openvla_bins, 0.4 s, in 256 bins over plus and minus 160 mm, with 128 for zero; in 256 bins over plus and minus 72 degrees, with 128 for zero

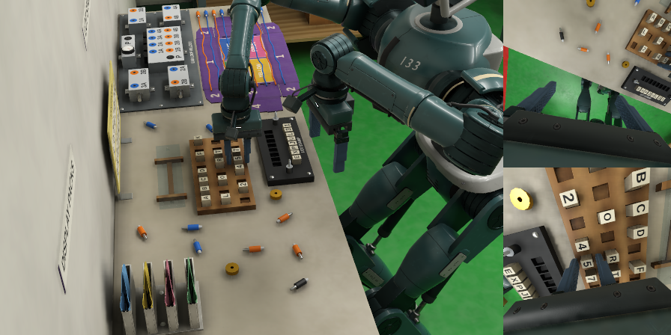R -33 -23 1710, 2 78 63, -99 9 -9, 32. L 146 -38 1398, 2 78 62, -31 -59 75, 110. Base. Camera 1083, -2 -78 -62

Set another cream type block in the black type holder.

128 129 129 128 128 128 0 128 128 128 128 128 128 255 128 128 128
